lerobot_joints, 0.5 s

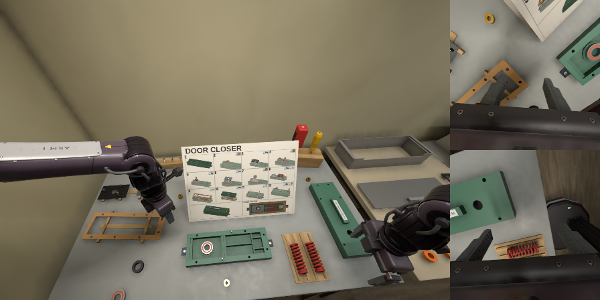R joints 6 116 -47 131 -43 -2 37, 254 -420 113, 0 0 -100, -98 18 0, 110. L joints 102 39 -122 108 -64 1 106, 439 172 111, 0 0 -100, -78 -62 0, 60. Torso joints 832. Base. Head -5 44. Camera 136 -8 696, 71 -6 -70, -8 -100 0
{"right_j1.pos": 6.5, "right_j2.pos": 116.5, "right_j3.pos": -46.9, "right_j4.pos": 130.7, "right_j5.pos": -43.3, "right_j6.pos": -2.3, "right_j7.pos": 37.1, "right_grip.pos": 100, "left_j1.pos": 101.6, "left_j2.pos": 38.5, "left_j3.pos": -122.0, "left_j4.pos": 107.7, "left_j5.pos": -63.7, "left_j6.pos": 1.1, "left_j7.pos": 105.6, "left_grip.pos": 55, "t1.pos": 832.2, "forward.pos": 0.0, "left.pos": 0.0, "turn_left.pos": 0.0, "pan.pos": -4.8, "tilt.pos": 44.5}

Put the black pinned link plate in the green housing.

{"right_j1.pos": 6.4, "right_j2.pos": 116.4, "right_j3.pos": -46.8, "right_j4.pos": 130.7, "right_j5.pos": -43.4, "right_j6.pos": -2.3, "right_j7.pos": 37.1, "right_grip.pos": 100, "left_j1.pos": 104.9, "left_j2.pos": 44.7, "left_j3.pos": -125.4, "left_j4.pos": 92.6, "left_j5.pos": -64.7, "left_j6.pos": 8.8, "left_j7.pos": 69.4, "left_grip.pos": 55, "t1.pos": 832.3, "forward.pos": 0.0, "left.pos": 0.0, "turn_left.pos": 0.0, "pan.pos": -4.8, "tilt.pos": 44.5}
